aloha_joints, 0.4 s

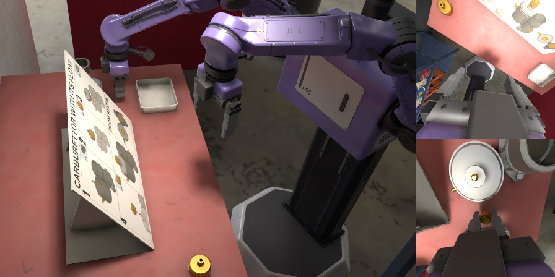R joints 134 -6 -36 91 53 -66 -4, 517 -424 37, 0 0 -100, -37 -93 0, 26. L joints 153 -11 35 69 24 -100 67, 490 -25 247, 0 0 -100, 0 -100 0, 94. Torso joints 673. Base. Camera 984 522 947, -46 -52 -72, -81 58 10
[2.672, -0.198, 0.607, 1.200, 0.420, -1.740, 1.175, 1.00, 2.331, -0.109, -0.622, 1.584, 0.929, -1.153, -0.071, 0.28, 0.673, 0.000, 0.000, 0.000]

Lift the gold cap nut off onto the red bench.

[2.672, -0.198, 0.607, 1.202, 0.420, -1.740, 1.175, 1.00, 2.290, -0.103, -0.609, 1.597, 0.939, -1.090, -0.047, 0.17, 0.673, 0.000, 0.000, 0.000]
